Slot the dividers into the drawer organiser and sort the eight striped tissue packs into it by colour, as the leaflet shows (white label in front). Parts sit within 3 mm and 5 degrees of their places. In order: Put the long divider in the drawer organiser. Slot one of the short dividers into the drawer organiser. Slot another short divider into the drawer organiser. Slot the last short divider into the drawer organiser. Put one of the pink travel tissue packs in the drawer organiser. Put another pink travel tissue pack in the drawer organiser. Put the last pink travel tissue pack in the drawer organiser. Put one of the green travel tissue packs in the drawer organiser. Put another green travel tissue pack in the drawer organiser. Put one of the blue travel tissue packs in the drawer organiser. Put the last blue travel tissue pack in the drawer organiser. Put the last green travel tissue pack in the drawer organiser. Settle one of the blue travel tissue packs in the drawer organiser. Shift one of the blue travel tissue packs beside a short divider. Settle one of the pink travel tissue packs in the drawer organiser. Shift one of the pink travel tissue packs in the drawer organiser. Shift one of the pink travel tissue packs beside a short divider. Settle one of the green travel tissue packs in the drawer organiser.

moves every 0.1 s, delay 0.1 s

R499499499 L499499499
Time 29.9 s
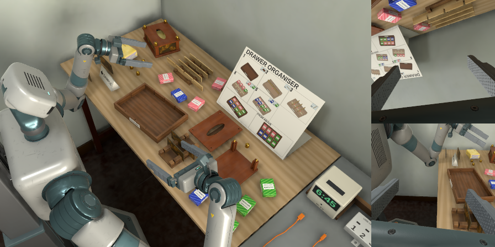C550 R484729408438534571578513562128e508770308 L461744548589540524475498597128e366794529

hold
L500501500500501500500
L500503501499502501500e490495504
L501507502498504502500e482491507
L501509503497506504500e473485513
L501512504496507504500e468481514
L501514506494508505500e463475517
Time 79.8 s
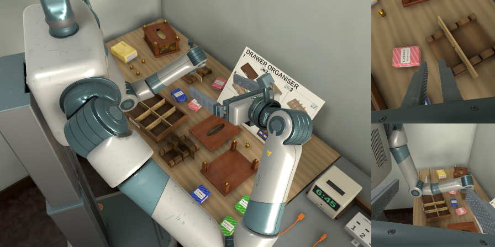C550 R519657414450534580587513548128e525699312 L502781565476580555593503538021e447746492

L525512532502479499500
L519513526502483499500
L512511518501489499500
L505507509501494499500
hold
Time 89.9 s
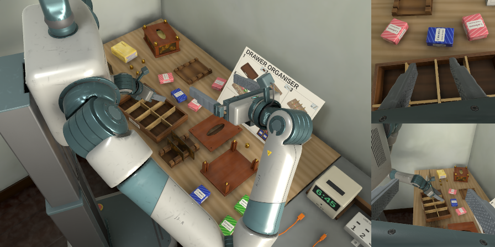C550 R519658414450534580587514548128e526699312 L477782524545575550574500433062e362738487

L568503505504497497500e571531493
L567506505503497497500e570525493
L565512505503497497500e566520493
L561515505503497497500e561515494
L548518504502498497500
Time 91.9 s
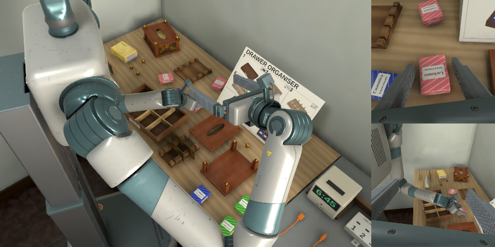C550 R519657414450534580587513548128e525699312 L517796527546568557578500437071e400750483

hold
hold
hold
L498494501
L497485501
L488477503499501500500
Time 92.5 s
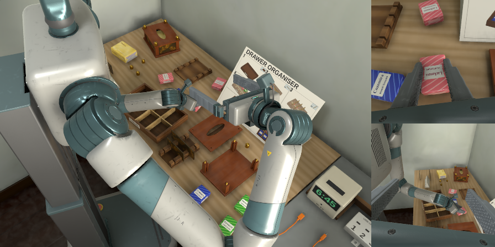C550 R519657414450534580587513548128e525699312 L517796527546568557578500437040e400750483

L474472505498502501500e477496514
L458472509497502502500e463493519
L448474511497502502500e453489521
L442478512497502502500
L440482513498503502500
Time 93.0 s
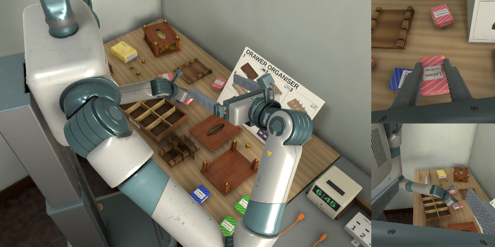C550 R519657414450534580587513548128e525699312 L502784530546571554576499435040e384747490

L439486513498503503500
L439489514498503503500
L438492513497502503500e440466522
L437496513497502502500e438460522
L438501512497502502500
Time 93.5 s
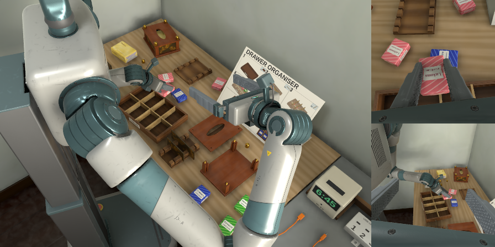C550 R519657414450534580587513548128e525699312 L476779536546575549573500432040e358733499

L441506512498503502500
L449510510498502502500
L461513508499502502500
L476512505
L488508503
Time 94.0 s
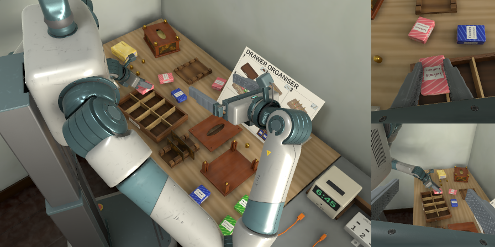C550 R518657414450534580587513548128e525699312 L455782541545577545571499430040e341719503

hold
hold
hold
L498503499495499505500
L498507499490499510500e515502536
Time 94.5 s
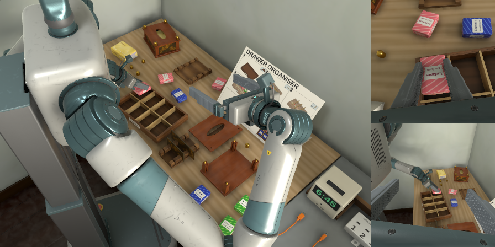C550 R519657414450534580587513548128e526699312 L452785541544579544571500429040e339718504

L500512501487500513500e523504547
L501516502487500513500e525504545
L501516502489500510500e522505533
L500512502492500507500
L500507500495500504500
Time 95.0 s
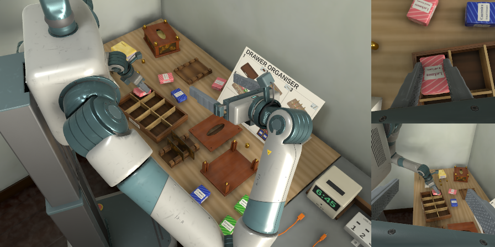C550 R519658415450534580587514548128e525699312 L453791542530591530571500430040e348719520

hold
hold
hold
hold
L499499500500500500514
hold
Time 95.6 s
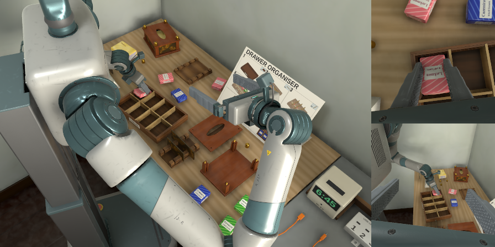C550 R519657414450534580587513548128e525699312 L453791542528592528571500430040e350720521

hold
hold
L499495500
L500487501500501499500
L505481506501504497505
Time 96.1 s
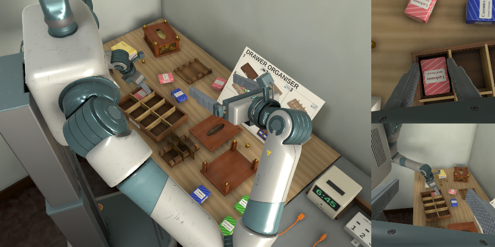C550 R519657414450534580587513548128e525699312 L453791542528592528571500430054e350720521

L512480515503508495500
L520484524505512492506
L525490530506515490500
L528495532507516488505
L529498533507517488500
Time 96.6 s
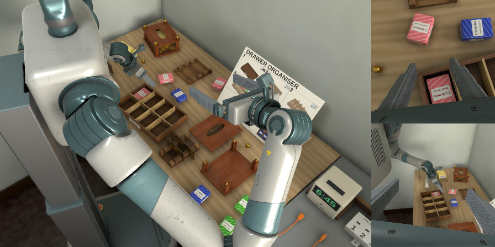C550 R519657414450534580587513548128e525699312 L460784550541587528560498420068e349714529

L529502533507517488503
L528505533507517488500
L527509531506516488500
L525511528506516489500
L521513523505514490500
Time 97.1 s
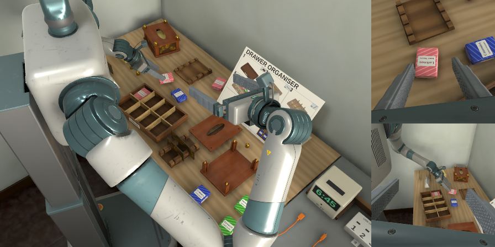C550 R519657415450534580587513548128e525699312 L473786564561576523538497407071e351707541

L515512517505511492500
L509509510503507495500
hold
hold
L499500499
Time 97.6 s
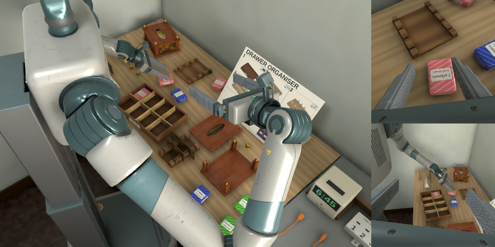C550 R518657415450534580587513548128e525699312 L479791570571569518525499403071e357704549

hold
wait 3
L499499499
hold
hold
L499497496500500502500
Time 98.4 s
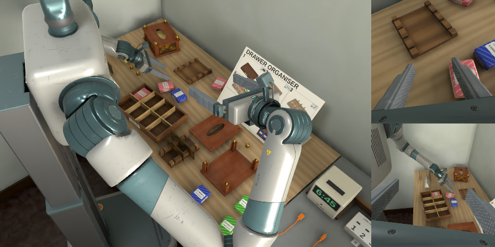C550 R519657415450534580587513548128e525699312 L479791570570569518525499403071e357704548

L498495492499500506500
L498493485497501511500
L498494480496501514500
L497496476496501517500
L496498474495501518500
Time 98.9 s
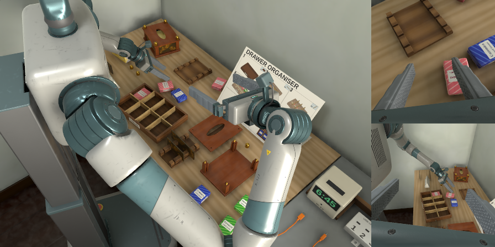C550 R518657415450534580587513548128e525699312 L478789565561578515525500403071e360701554

L495500474495501518500
L495502476496501517500
L496505480497501514500
L497504486497501511500
L498503492
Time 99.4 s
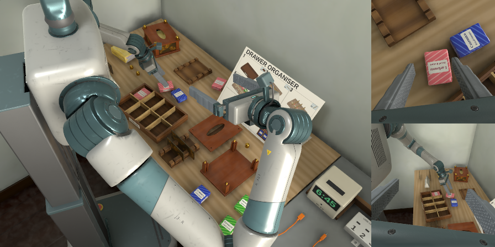C550 R519657415450534580587513548128e525699312 L477790556542590511524500403071e369701560

L498501497
hold
hold
hold
L502506500500499500500
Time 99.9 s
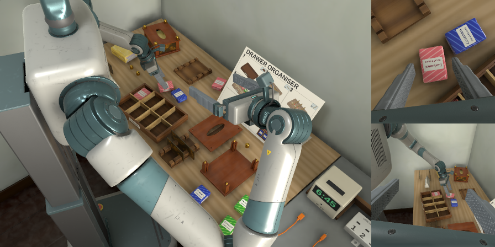C550 R518657415450534580587513548128e525699312 L476791554537592509523500403071e371701561

L504512501500498501500
L503516501
L502514501
hold
hold
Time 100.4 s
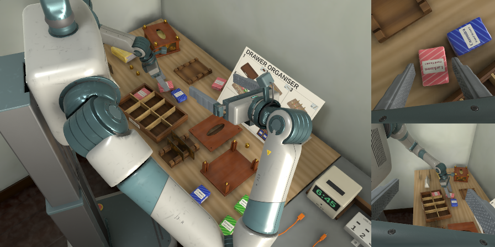C550 R519657415450534580587513548128e525699312 L477796554536593509525500403071e373706558

L499500500
L499500500500500500468
hold
hold
hold
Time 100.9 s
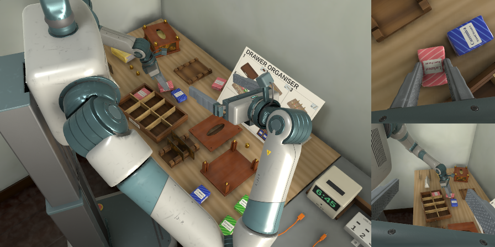C550 R519657415450534580587513548128e525699312 L477797554536593509525500403039e373706558

L499497499
L499488498500499499500
L499476496501497499500
L499462489501492498500
L499454478502487497500e492504492
L499456463503483496500
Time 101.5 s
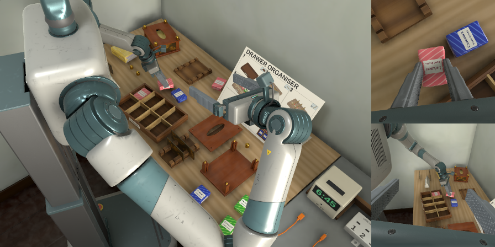C550 R519657415450534580587513548128e525699312 L477788553537592512530500405039e371704558

L499463451503481495500
L498478441503480495500
L498490438503479495500
L498504438503480495500
L498513442503481496500e508553421
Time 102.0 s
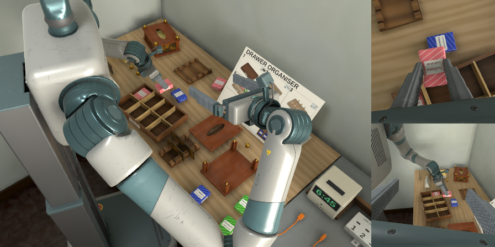C550 R518657415450534580587513548128e525699312 L477777533538589525553501415039e370720542

L498518453502484496500e506538434
L499519467502488497500e504525450
L499513482
hold
hold
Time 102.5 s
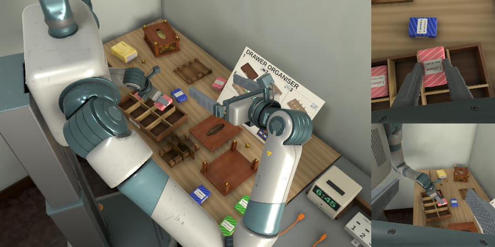C550 R519657414450534580587513548128e525699312 L476784514536586536571500429039e371736515

L499500501499500500500
hold
hold
L499499500
hold
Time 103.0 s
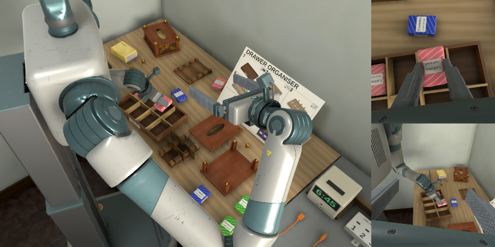C550 R519657414450534580587513548128e525699312 L476784514536586536571500429039e371736515

hold
hold
hold
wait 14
L497503500505499495500
L496507500509499491500
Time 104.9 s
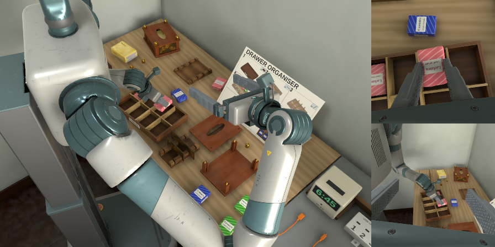C550 R519657414450534580587513548128e525699312 L476784514536586536571500429039e371736515

L495512498513499488500
L495514497513500488500
L496514497511501489500
L497511497508501492500
L498507499
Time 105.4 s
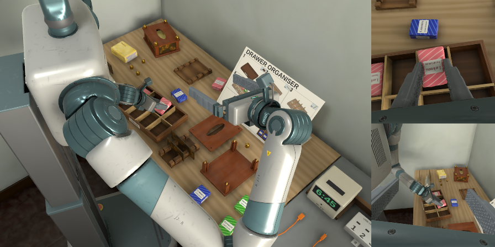C550 R518657414450534580587513548128e525699312 L475789514547574548572500430039e362734507

hold
hold
hold
hold
L499499500500500499515
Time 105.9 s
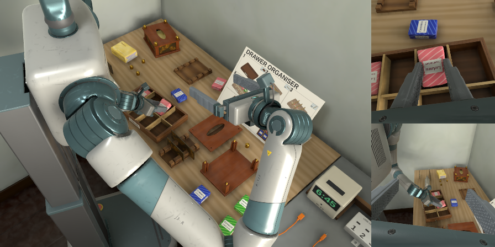C550 R519657414450534580587513548128e525699312 L475791513550570551571500430039e360734505

hold
L499499500500500500500
hold
hold
L499500500
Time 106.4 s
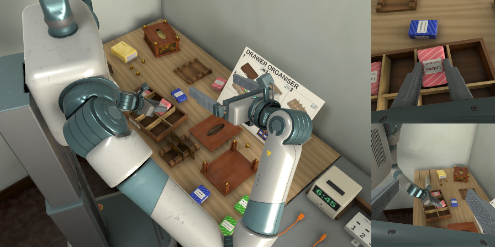C550 R519657414450534580587513548128e525699312 L475791513550570551571500430054e360734504

hold
L500494501
L503484503500499499503
L513477510500498499500e513505508
L527476520499497498503e527512512
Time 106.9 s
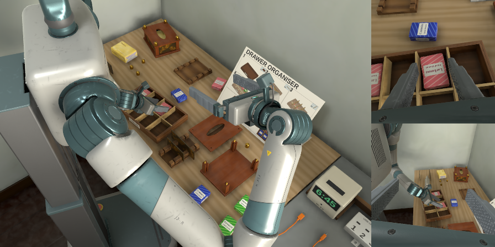C550 R519657414450534580587513548128e525699312 L476787514550570551572500430057e361734505

L542480530499495497500e541517515
L550485536498495497503
L554490537498494497500
L554494538498494497504e555516513
L555497538498494497500e556514513
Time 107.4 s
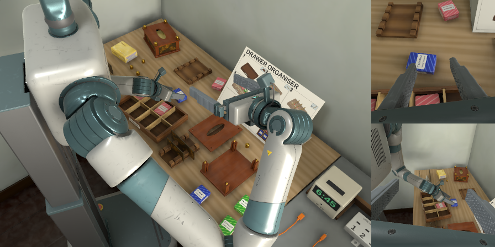C550 R519658414450534580587513548128e525699312 L495781527549569553576496436067e376740510

L554499539499494496503e556510514
L555502539498494496500
L554504538498494496500
L555506538498495497500
L553509537498495497500e555501509
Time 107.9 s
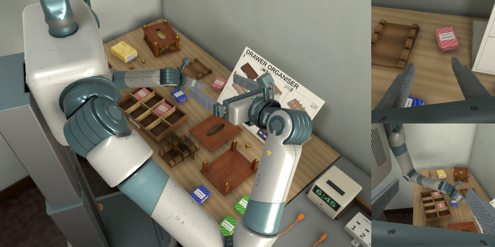C550 R519657414450534580587513548128e525699312 L522782545547568556582490444070e405745515

L552512536498495497500e554499508
L550516535498494496500e552497506
L542518530499495497500
L532518523499496497500
L519513513
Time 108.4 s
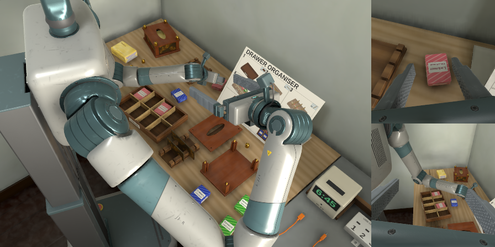C550 R519657414450534580587513548128e525699312 L541788558545567558586486450070e424745517

L508507506
hold
hold
hold
hold
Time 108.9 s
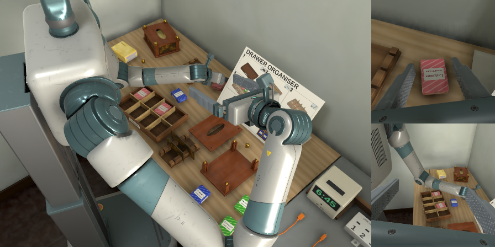C550 R518657414450534580587513548128e525699312 L545791560546567559586484451070e429744516

hold
L500506501
L500512502
L500515502
L500514502
L500509501
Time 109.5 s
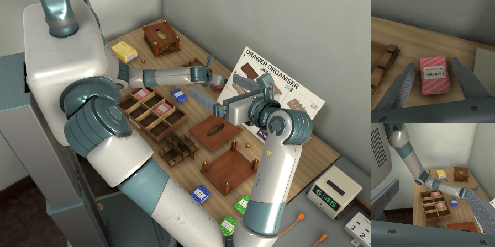C550 R519657414450534580587513548128e525699312 L545795561545567559586484451070e429744515

hold
hold
hold
L499499500500500500469
hold
hold
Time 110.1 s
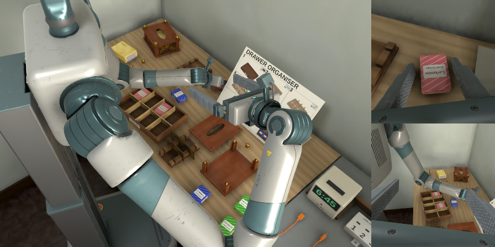C550 R519657414450534580587513548128e525699312 L545797561546567559586484451053e430744515

hold
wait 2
L497494499
L494485498500501501500
L484477494500502502500
L469472488500504503500e470499511
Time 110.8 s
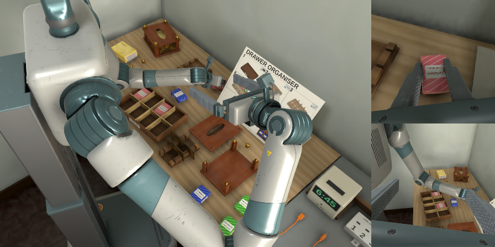C550 R519657414450534580587513548128e525699312 L544794560545567558586485451040e428744516

L453473482499505504500e456499511
L443476478499505504500e447498511
L438480476499506504500e444497508
L437484475500506504500e442494506
L436486474500506505500e442491504
